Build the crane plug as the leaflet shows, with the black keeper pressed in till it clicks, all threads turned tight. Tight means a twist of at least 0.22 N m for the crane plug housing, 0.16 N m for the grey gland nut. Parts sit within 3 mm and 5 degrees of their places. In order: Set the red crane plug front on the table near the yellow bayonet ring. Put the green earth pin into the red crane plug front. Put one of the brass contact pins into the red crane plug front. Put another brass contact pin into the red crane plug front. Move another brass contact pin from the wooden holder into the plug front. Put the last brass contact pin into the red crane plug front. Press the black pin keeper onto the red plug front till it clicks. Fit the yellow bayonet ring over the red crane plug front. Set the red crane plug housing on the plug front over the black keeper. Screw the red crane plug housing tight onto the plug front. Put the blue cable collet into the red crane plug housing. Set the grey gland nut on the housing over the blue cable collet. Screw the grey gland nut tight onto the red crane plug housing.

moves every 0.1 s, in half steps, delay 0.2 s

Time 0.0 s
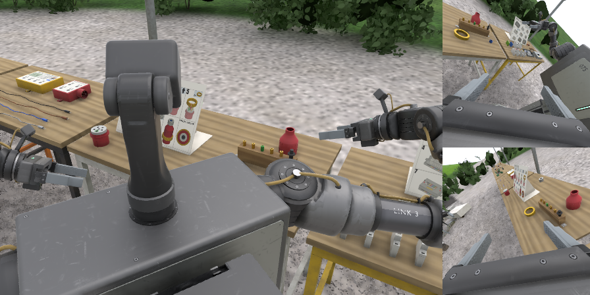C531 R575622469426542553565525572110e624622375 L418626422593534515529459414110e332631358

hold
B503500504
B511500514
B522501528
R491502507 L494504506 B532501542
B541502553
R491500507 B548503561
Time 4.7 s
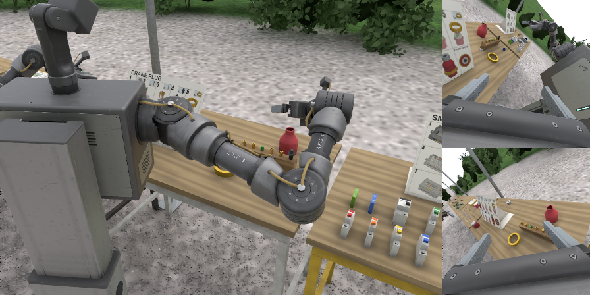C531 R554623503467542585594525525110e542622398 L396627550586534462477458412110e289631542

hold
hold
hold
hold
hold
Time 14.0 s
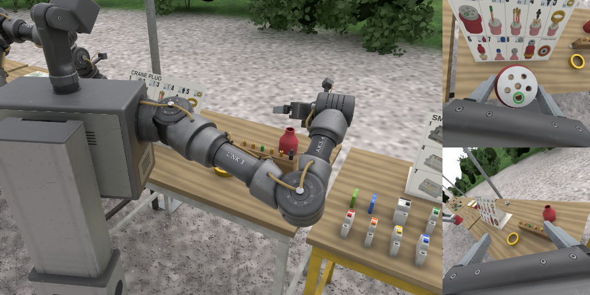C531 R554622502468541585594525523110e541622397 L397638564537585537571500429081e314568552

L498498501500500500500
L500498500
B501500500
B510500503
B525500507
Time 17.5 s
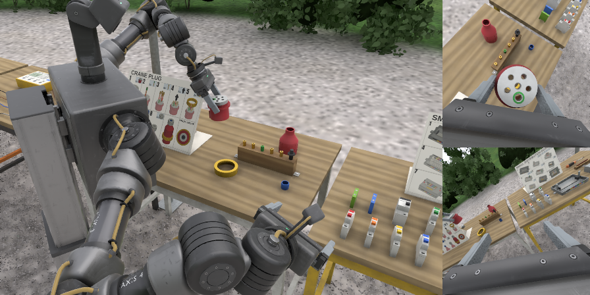C531 R538623375551542575573525436110e444622326 L499637539552585490481500402081e441568602

R500500502 B499500467
B499500475
R500498502 L498498502 B500500483
R502498504 L498498504 B501500491
hold
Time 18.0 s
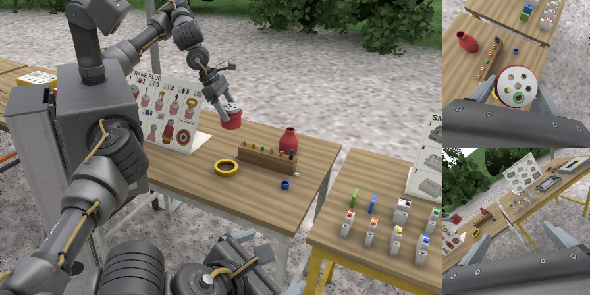C531 R523623357562542567563525426110e423622322 L509637525550585482467500406081e460568595

L500500502
hold
hold
hold
hold
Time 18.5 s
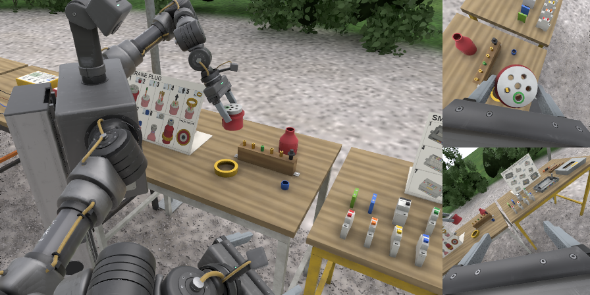C531 R522622356563542566562525425110e421622321 L510637524550585482465500406081e462568594

hold
E504501
E522504
E553508
E587514
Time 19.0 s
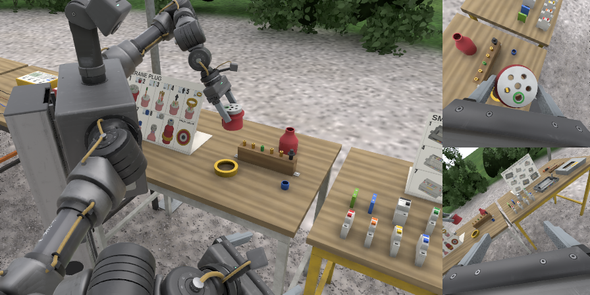C531 R522622356563542566562525425110e421622322 L510637524550585482465500406081e462568594

E615519
E630521
E630521
E614518
E583514
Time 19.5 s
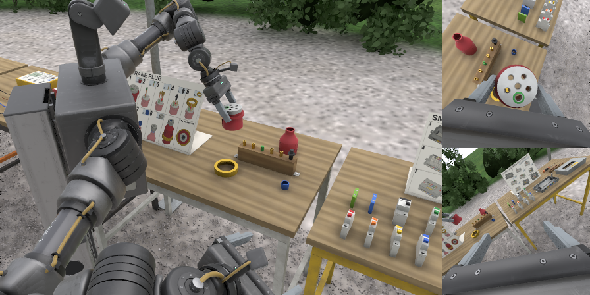C531 R522622356563542566562525425110e421622322 L510637524550585482465500406081e462568594

hold
hold
hold
hold
hold
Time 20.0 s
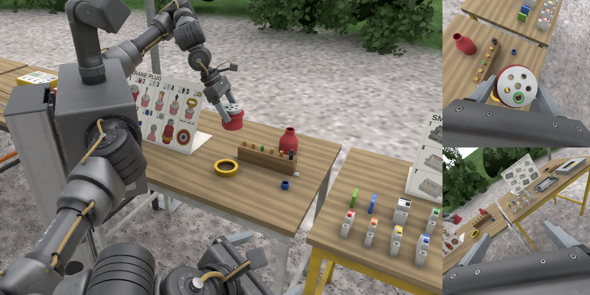C531 R522622356563542566562525425110e421622321 L509637524550585482465500406081e462568594

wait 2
L499524490500502500500
L499554482501506501500
L500582472501508504500
L500596469501508504500
L499606465501508504500
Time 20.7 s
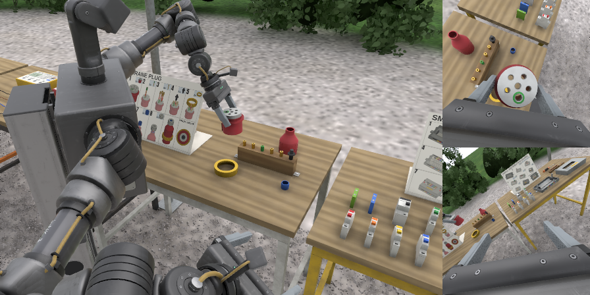C531 R521622356563542566562525425110e421622321 L509642522549585481463500407081e465572593

L498606466501510504500e544584471
L497606469501510504500e536584473
L497604472503508503500
L497594475501506501500
L499580479500506503500
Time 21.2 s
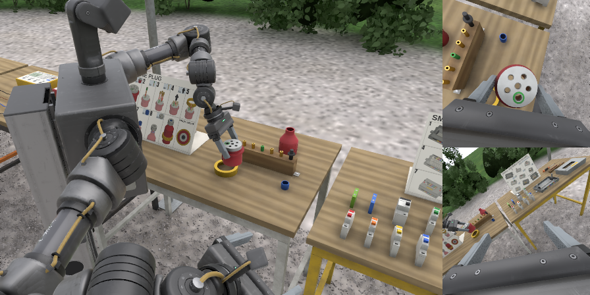C531 R522622356563542566562525425110e421622321 L510670513543587479456500410081e477593586

L499562490
L497546497
L499528501
L500514500
hold
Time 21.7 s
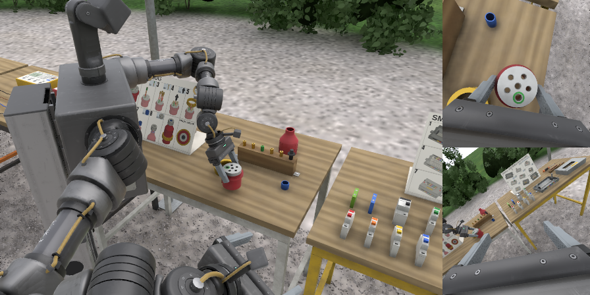C531 R522622356563542566562525425110e421622321 L509690508541588478453500412081e480611583

hold
hold
L499506501
L499512501
L499516501500500497500
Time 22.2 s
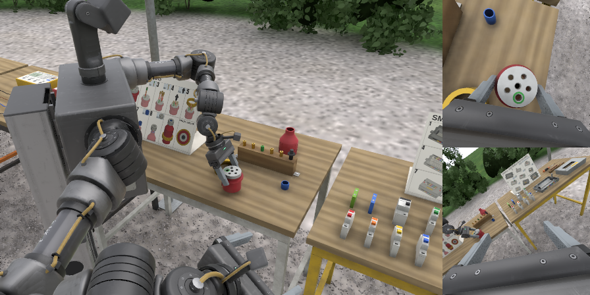C531 R522622356563542566562525425110e421622321 L509692508541588478452500412081e480613583

L500514500
L499508499
hold
hold
L499500501
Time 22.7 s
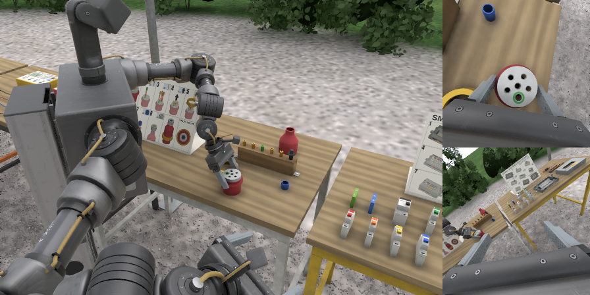C531 R522622356563542566562525425110e421622321 L509695508542588478453500412081e480617583

L499500501500500500525
hold
L500500500
hold
L500496500
L500472500
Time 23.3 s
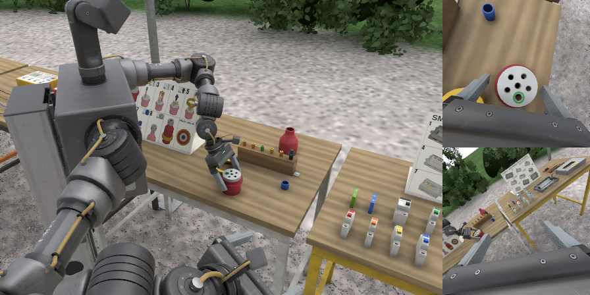C531 R521622356563542566562525425110e421622321 L509695508542588478453500412106e480617583

L501446501
L508428511500498500500e503428506
L517426526500494500460
L538440553501488501460
L556460577500482503460
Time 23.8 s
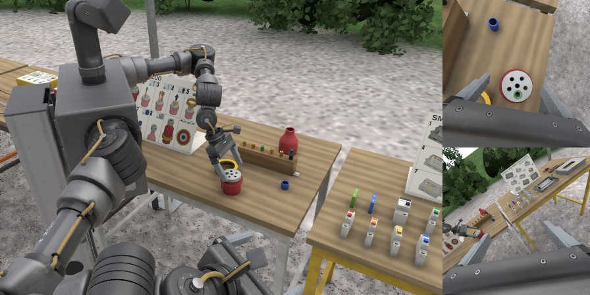C531 R522622356563542566562525425110e421622321 L511683510543588478454500411106e480608584

L568472593499478501460
L571480595500478500460
L571486595501478499460
L570494591500478500466
L566500587500480500500e483498520
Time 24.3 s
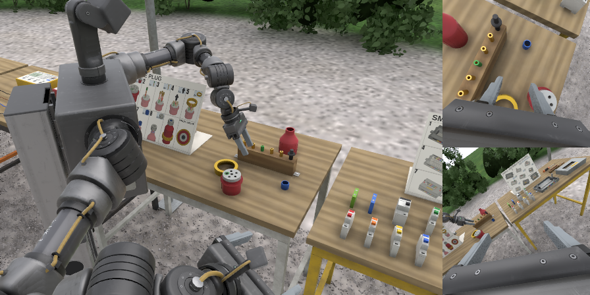C531 R522622356563542566562525425110e421622321 L526674531545588486470500405049e472599595

L559504580500482500500
L540518556501486499500
L520530528
L506524509
L501514501
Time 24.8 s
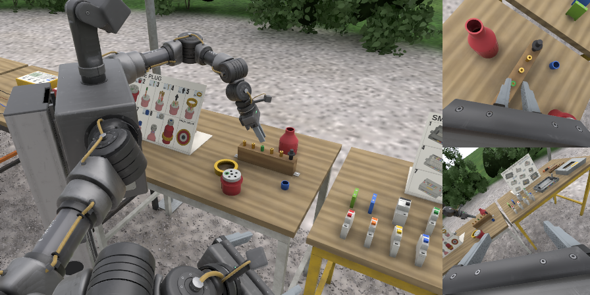C531 R522622356563542566562525425110e421622322 L541677550546589493485500401022e468600599

L499506499
hold
L500500500
hold
L500502500
L499516499
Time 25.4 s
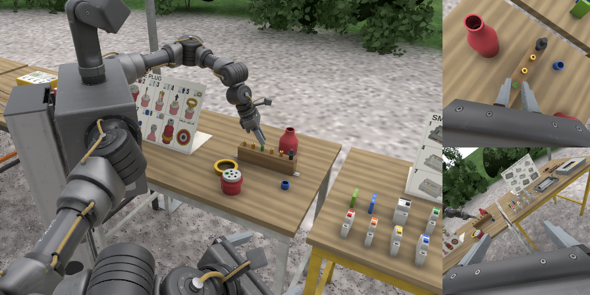C531 R521622356563542566562525425110e421622321 L541679551546588493485500401022e468603599

L496530499
L497534500
L497530500
L500518500
hold
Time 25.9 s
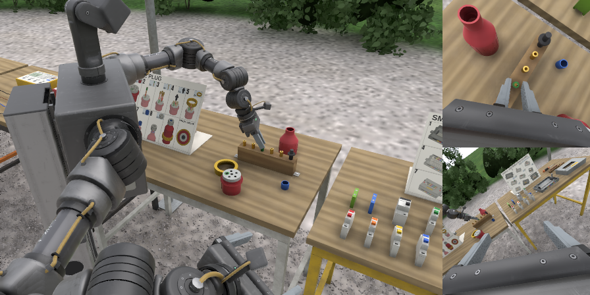C531 R521622356563542566562525425110e421622321 L541683551546588493485500401022e469606599

hold
L499500499500500500488
L500500500
hold
hold
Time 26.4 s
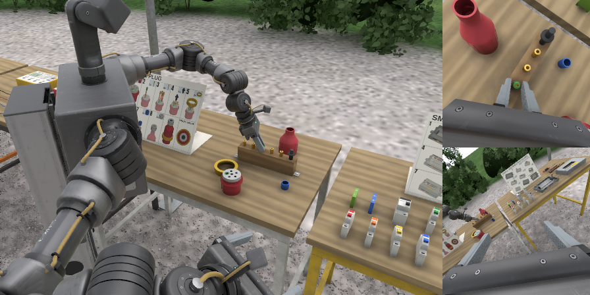C531 R521622356563542566562525425110e421622321 L541687551546588493485500401022e469608599

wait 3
L500500500500500500497
L500500500500500500497
L500500500500500500497
hold
L500496500
L500474500
L500450500
L500430500
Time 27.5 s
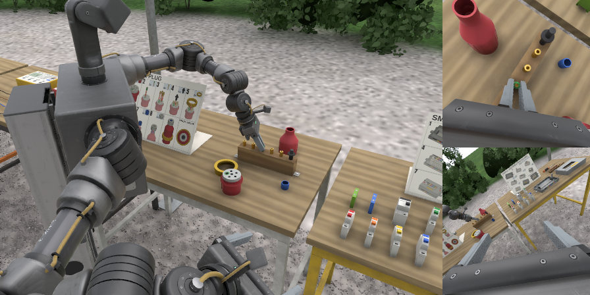C531 R522622356563542566562525425110e421622321 L541687551546588493485500401012e469608599

L496420499
L487418487500502500500
L475428471500506500500e496444496
L455448449500512500500
L440466430500518500500
